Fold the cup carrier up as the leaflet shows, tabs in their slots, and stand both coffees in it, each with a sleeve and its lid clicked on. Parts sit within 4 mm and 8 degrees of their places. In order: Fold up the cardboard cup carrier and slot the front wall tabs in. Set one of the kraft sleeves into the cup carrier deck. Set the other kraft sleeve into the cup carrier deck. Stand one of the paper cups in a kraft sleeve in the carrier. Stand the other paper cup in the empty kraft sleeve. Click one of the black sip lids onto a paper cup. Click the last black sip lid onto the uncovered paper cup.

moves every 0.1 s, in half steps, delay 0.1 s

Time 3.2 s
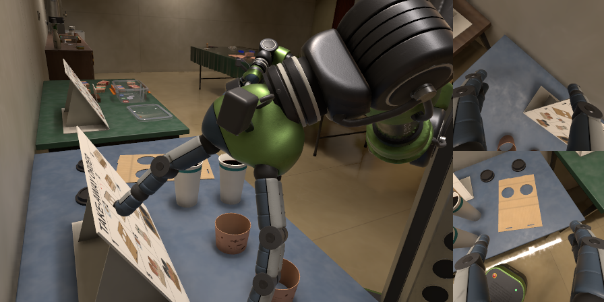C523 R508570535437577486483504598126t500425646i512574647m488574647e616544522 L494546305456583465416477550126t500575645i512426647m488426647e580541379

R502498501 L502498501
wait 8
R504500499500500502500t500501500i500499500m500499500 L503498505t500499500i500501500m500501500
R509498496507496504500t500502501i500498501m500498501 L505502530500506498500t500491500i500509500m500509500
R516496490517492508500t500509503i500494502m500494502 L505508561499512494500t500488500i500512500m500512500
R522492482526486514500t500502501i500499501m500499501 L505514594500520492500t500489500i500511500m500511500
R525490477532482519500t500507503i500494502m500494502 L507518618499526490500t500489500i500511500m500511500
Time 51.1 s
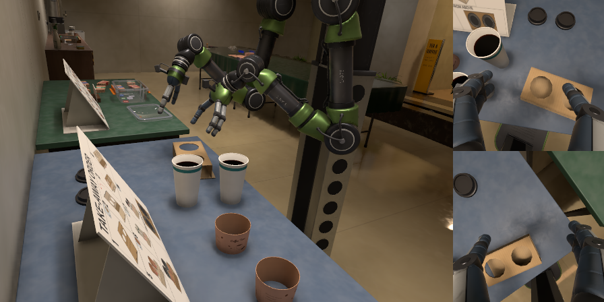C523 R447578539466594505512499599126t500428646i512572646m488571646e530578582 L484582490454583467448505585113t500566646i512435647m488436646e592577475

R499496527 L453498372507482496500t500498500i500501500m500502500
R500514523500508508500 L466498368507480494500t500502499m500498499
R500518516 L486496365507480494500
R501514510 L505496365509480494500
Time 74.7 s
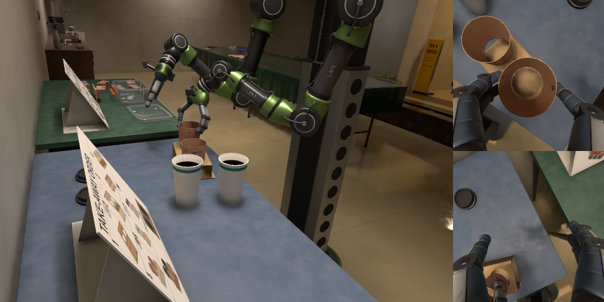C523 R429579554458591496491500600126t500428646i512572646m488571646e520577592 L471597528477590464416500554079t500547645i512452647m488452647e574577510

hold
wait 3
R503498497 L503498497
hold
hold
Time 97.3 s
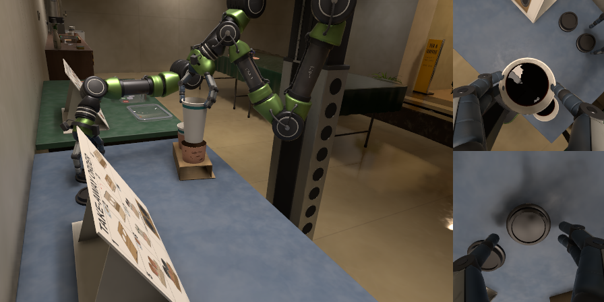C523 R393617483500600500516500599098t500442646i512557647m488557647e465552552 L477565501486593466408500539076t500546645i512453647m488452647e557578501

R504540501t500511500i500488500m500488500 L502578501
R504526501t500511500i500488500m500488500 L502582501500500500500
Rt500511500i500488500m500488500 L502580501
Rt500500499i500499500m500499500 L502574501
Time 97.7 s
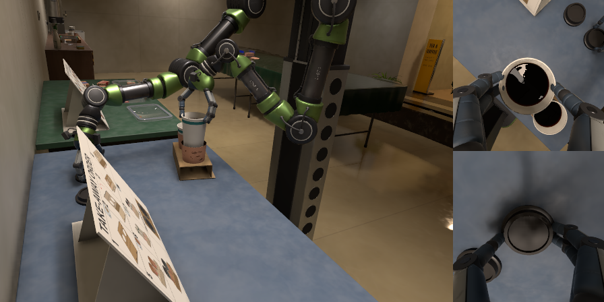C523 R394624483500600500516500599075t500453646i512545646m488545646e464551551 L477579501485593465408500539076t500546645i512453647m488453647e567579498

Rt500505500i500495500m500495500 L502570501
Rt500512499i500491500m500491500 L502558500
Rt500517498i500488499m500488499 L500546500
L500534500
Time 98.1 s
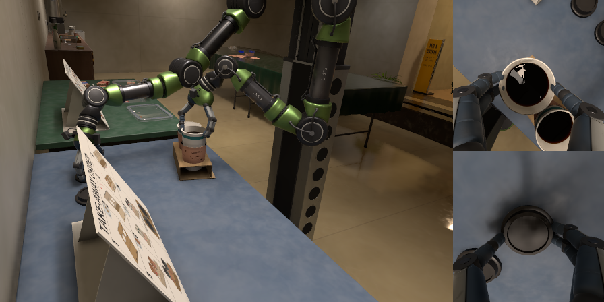C523 R394624483500600500516500599074t500454645i512545647m488545647e464550551 L477591501486593465408500539076t500546645i512453647m488453647e575580496

R502498501t500516499i500486499m500486499 L502528501
R503474503m500485499 L502518501
R508448506i500485499 L502510501t500488500i500510500m500510500
R526424522498502500500 Lt500496500i500503500m500503500
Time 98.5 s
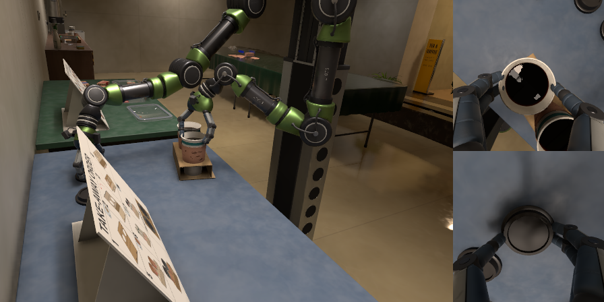C523 R394622483500600500515500599074t500454645i512545647m488545647e464551551 L477595501485593465408500539076t500546645i512453647m488452647e578579496

R552418542500506500500 Lt500501500i500499500m500499500
R573426562500508500500 Lt500502500i500498500m500498500
R589436574500510500500 Lt500503500i500497500m500497500
R597446583502512500500 Lt500504500i500496500m500496500
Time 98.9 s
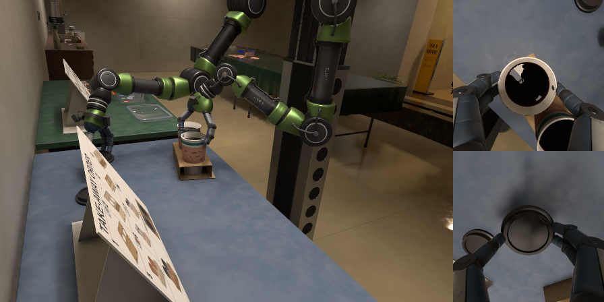C523 R402609490499600499519501598074t500454645i512545647m488545647e473560558 L477596501485593466408500539080t500548645i512451647m488451647e578579496

R600450584501512498500 L502494501t500511500i500491500m500491500
R600452584501512498500 L500470498t500509500i500494500m500494500
R600452584501512498500 L496448491
R600452584501512498500 L479446466504494499500
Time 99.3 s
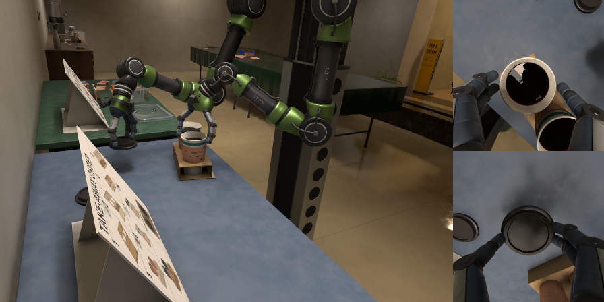C523 R418601504499600499525501597074t500454645i512545647m488545647e488571569 L477593501485593466408500539097t500557645i512444647m488444647e578579496

R600452584502510500500 L459462438508488498500
R601452582502510500500 L442486410514484498500
R599452582501512498500 L432504394516480498500
R599452582501512498500 L424516387516480498500
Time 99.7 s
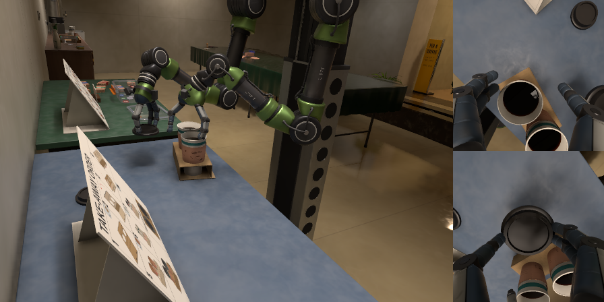C523 R435593518499600499531501595074t500454645i512545647m488545647e501577579 L470588490488595470406499533098t500558645i512444647m488443647e569579497

R597452581501512498500 L418520389516478498500
R584460570 L411522395516478498500
R565468554502506500500 L403522403516478498500
R541480533502504500500 L393522414516478500500
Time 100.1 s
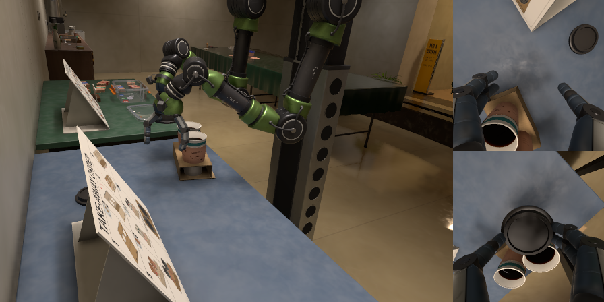C523 R450585531499600499537501593074t500454645i512545647m488545647e513579588 L456592471494598479402498520098t500558645i512443647m488443647e554577494

L384522426516478500500
L377524438516478500500
L372522450516478498500
R502498501 L370522461516478500500
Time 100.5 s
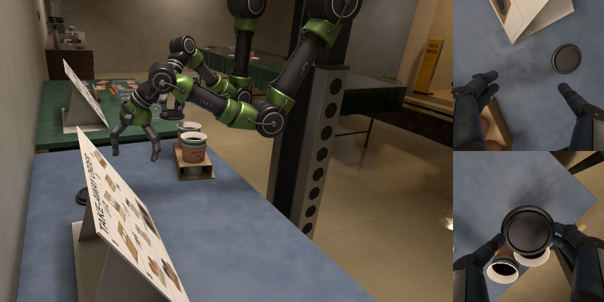C523 R454583533499600500538500592074t500454645i512545647m488545647e517580590 L436596459498599488400498507098t500558645i512443647m488443647e536571486

L374522468516478500500
L393528476515480500500
L413534481511484501500
L435550488
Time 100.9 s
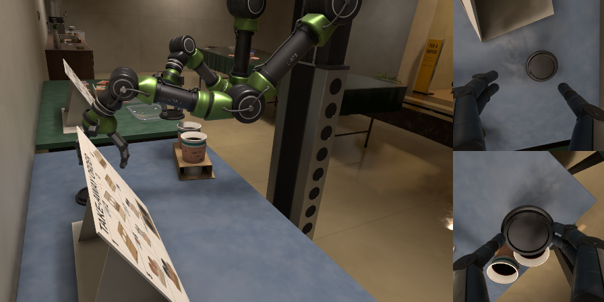C523 R454583534500600500538500592074t500454645i512545647m488545647e517580590 L415601453500600498400500494098t500558645i512443647m488443647e517558480

L455562493502496501500
L475568498
L488564503
L497544503
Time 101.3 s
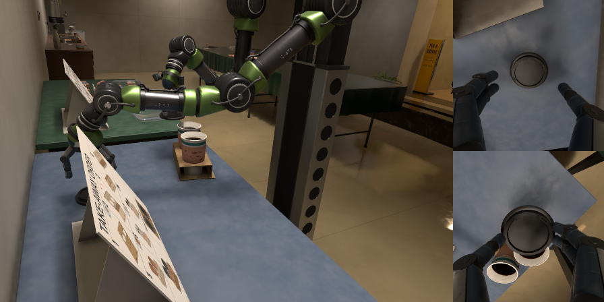C523 R454583534500600500538500592074t500454645i512545647m488545647e517580590 L407611451500600500400500491098t500558645i512443647m488443647e508549477

L501524504
hold
hold
hold
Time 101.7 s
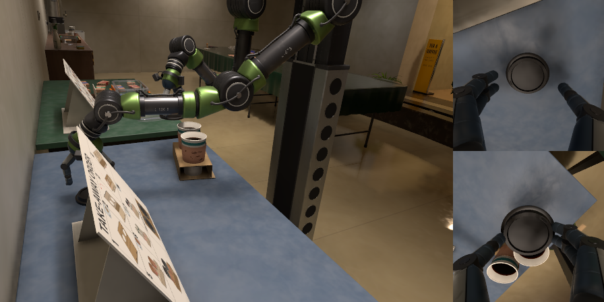C523 R454583534500600500538500592074t500454645i512545647m488545647e517580590 L407615451500600500400500491098t500558645i512443647m488443647e507548477

hold
hold
hold
R502500500
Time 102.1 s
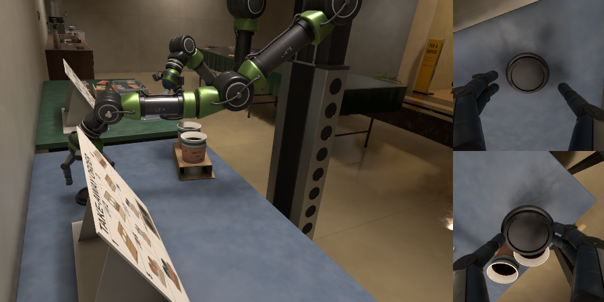C523 R454583534500600500538500592074t500454645i512545647m488545647e517580590 L407616451500600500400500491098t500558645i512443647m488443647e507549477

hold
hold
R521500493
R542502485
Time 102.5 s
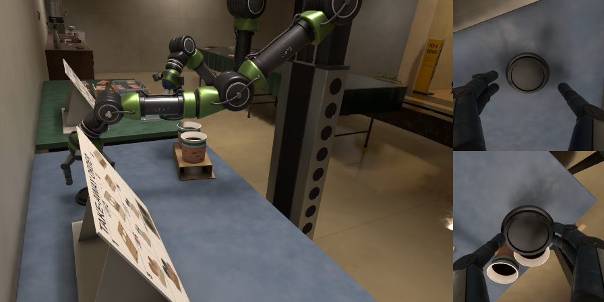C523 R454583533500600500538500592074t500454645i512545647m488545647e517580590 L407616451500600500400500491098t500558645i512443647m488443647e507549477

R558502477
R566502475501500498500
R566504475
R560506476
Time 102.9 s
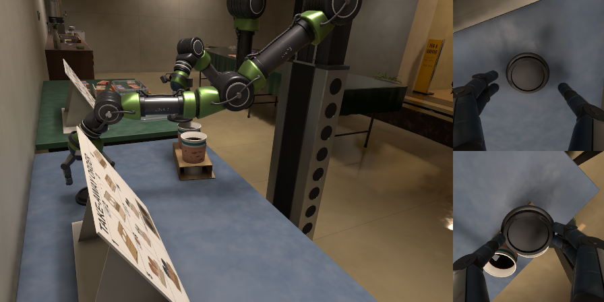C523 R463584530500600501538499592074t500454645i512545647m488545647e520580593 L407615451500600500400500491098t500558645i512443647m488443647e507549477

R545512482
R531520490
R517522496
R508520498
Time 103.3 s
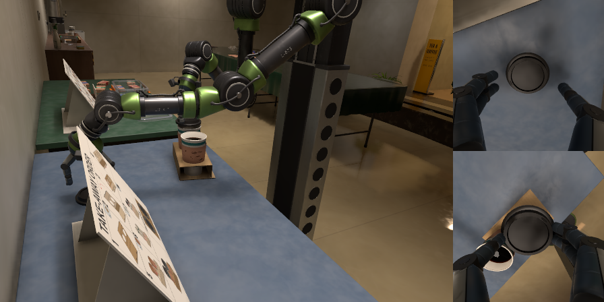C523 R470587527501600501538499592074t500454645i512545647m488545647e523579596 L407616451500600500400500491098t500558645i512443647m488443647e507549477

R504516499
R502516500
R502518501
R502518501
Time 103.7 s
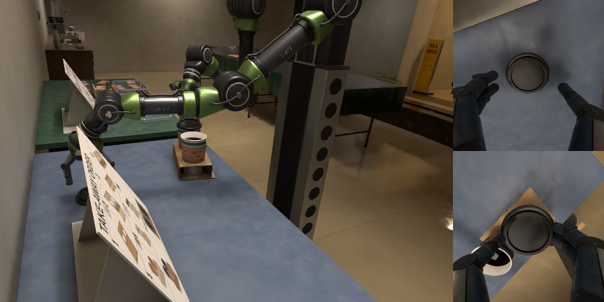C523 R471590527501600501538499592074t500454645i512545647m488545647e524579598 L407616451500600500400500491098t500558645i512443647m488443647e507549477

R502518500
R502522500
R502522500
hold
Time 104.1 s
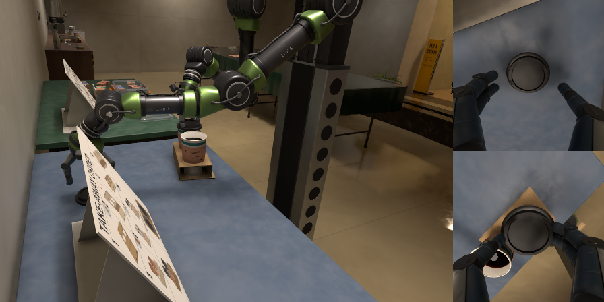C523 R471590527500600501539499592074t500454645i512545646m488545646e525579599 L407615451500600500400500491098t500558645i512443647m488443647e507548477

hold
hold
R502514501 L500518500
R502506501t500512500i500489500m500489500 L500538500t500495500i500504500m500504500
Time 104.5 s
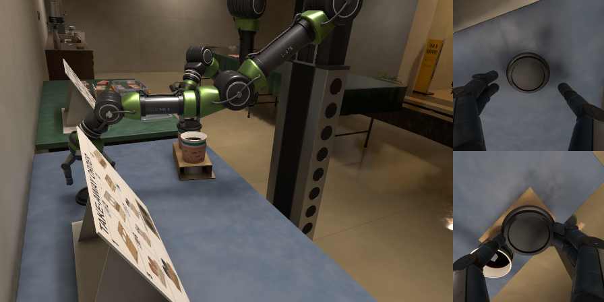C523 R470590527501600501538499592074t500455645i512546646m488546646e524579599 L407616451500600500400500491098t500558645i512443647m488443647e507548477

R502500500t500504500i500496500m500496500 L500546500t500487500i500512500m500512500
R502496500t500499500i500501500m500501500 L502540500t500487500i500512500
R504494499t500498500i500502500m500502500 L504526501t500487500i500512500m500512500
Rt500496500i500504500m500504500 L504512501t500488500i500512500m500512500
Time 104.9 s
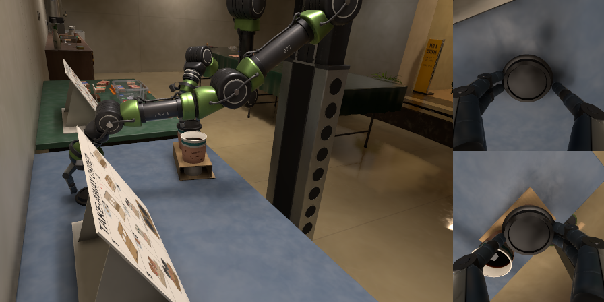C523 R470590526501600501538499592075t500454645i512546646m488546646e524579598 L407623451500600500400500491076t500547645i512454647m488453647e506546476

R504496501t500495500i500505500m500505500 Lt500497500i500502500m500502500
R502494501t500492500i500507500m500507500 Lt500491500i500506500m500507500
R498476500i500505500m500505500 Lt500485498i500510499m500511499
R493454504500500502500 Lt500484498i500511499m500512499
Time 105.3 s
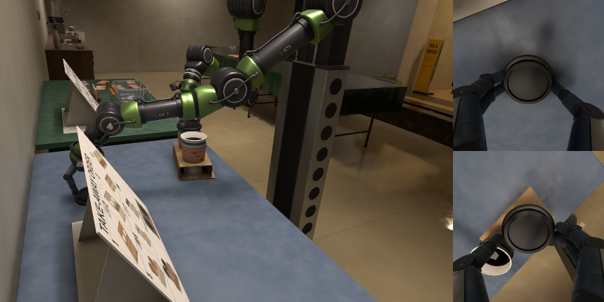C523 R471589527501600501538499592088t500448645i512552646m488552646e524579598 L407623451500600500400500491073t500545645i512455647m488454647e505546476

R480444509501494506500 Lt500483498i500513499m500514499
R465448515503488512500 L504498501
R448462523502480518500 L504478501
R437472528504474524500 L509454504
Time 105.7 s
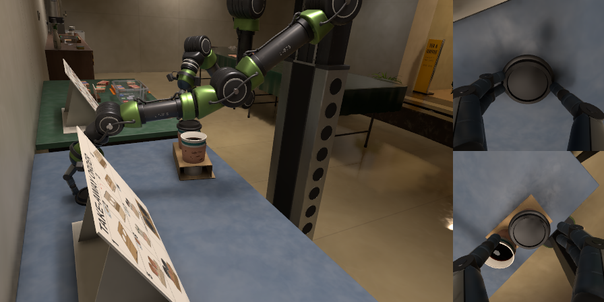C523 R466581528497600501535500594092t500445645i512554646m488554646e520580594 L407623451500600500400500491072t500544645i512455646m488455646e505546476

R428478533503470528500 L522428513500502502500
R422480534504468530500 L543420524500506500500
R419482537504468530500 L560428534500516500500
R418484535504468530500 L574442541500526500500
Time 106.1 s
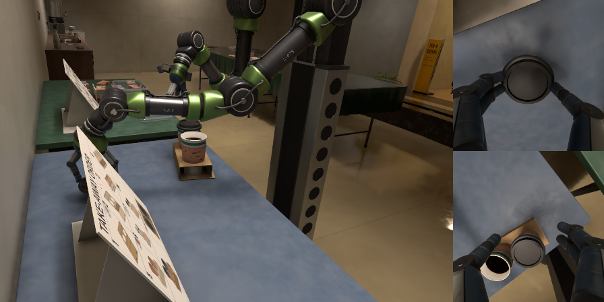C523 R453577533481598501517502598092t500445645i512554646m488554646e518580591 L411612454499600500400499493072t500544645i512455646m488455646e511553478

R422484534504468530500 L587452548500532500500
R429486530504470530500 L596452552500534498500
R441492527504474526500 L603450556500534498500
R454502522503480520500 L605448558501532498500
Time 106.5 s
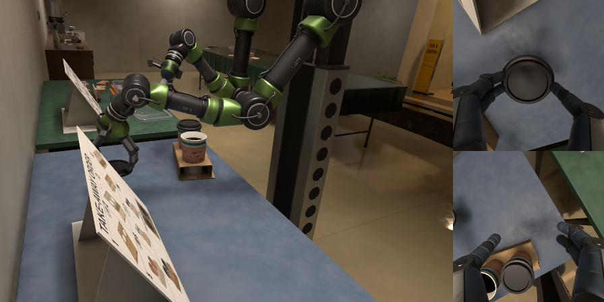C523 R439575539464593498498502600092t500445645i512554646m488554646e516579590 L425604462499600499401499511072t500544645i512455646m488455646e524564482

R467518517 L606448560501532498500
R478532512501494506500 L605448558501534498500
R487528505 L605448558501534498500
R495518503 L604448558501534498500
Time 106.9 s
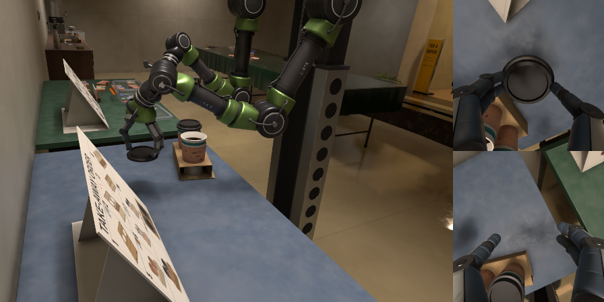C523 R433578542459591496491500600092t500445645i512554646m488554646e517580591 L443595472499600499405499530072t500544645i512455646m488455646e537571487

L604450558501534498500
L601452557500532498500
L587458548500526498500
L567468537501520498500
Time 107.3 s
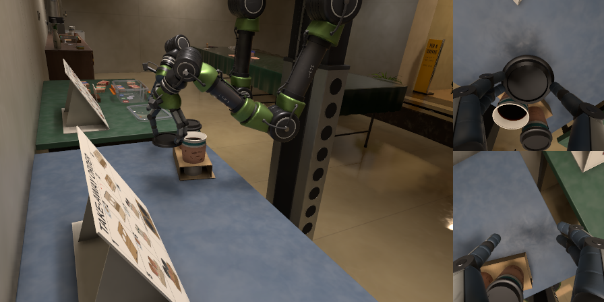C523 R433579542458591496491500600092t500445645i512554646m488554646e518580591 L460586481498600499412499547072t500544645i512455646m488455646e547575490

L541480523501514498500
L519490512
hold
hold
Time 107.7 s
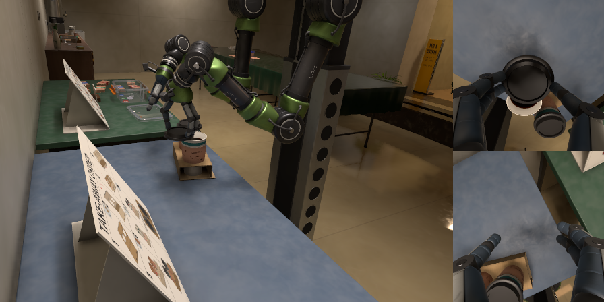C523 R433579542458591496491500600092t500445645i512554646m488554646e518580591 L467583485499600499416500554072t500544645i512455646m488455646e551576491

hold
L515500517
L527502534
L538504550
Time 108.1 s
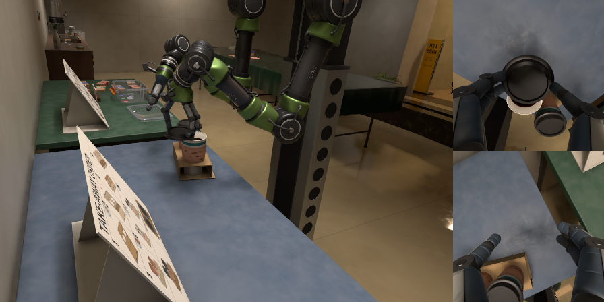C523 R433579542458591496491500600092t500445645i512554646m488554646e518580591 L468583486500600500416500554072t500544645i512455646m488455646e551577491

L540504558
L540504558
L538506552
L528512538
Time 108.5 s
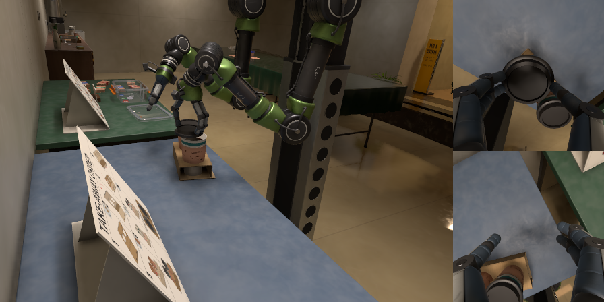C523 R433579542458591496491500600092t500445645i512554646m488554646e518580591 L474584496499600499416500554072t500544645i512455646m488455646e558578494

L521520526
L512522514
L506522507
L502518501
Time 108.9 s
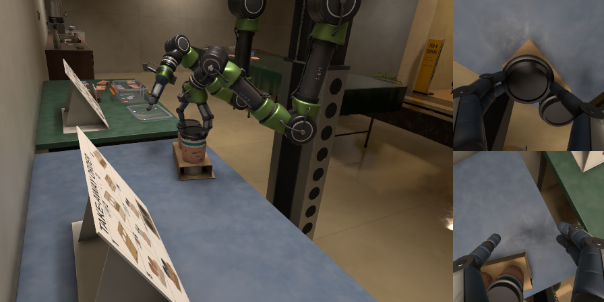C523 R433579542458591496491500600092t500445645i512554646m488554646e518580591 L477587500500600500416500554072t500544645i512455646m488455646e564579496

L502516501
L502516500
L502516500
L502518500
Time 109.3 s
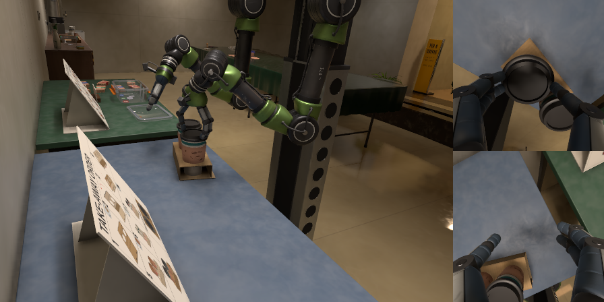C523 R433579542458591496491500600092t500445645i512554646m488554646e518580591 L477590500499600500416500554072t500544645i512455646m488455646e565579496

L502522501
L502522501
hold
hold
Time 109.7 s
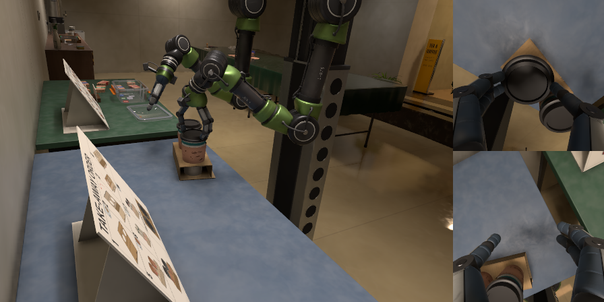C523 R433579542458591496491500600092t500445645i512554646m488554646e518579591 L477590500500600499416500554072t500543645i512455646m488454646e565579496

L504522499502500500500
hold
L504518499
L504512499
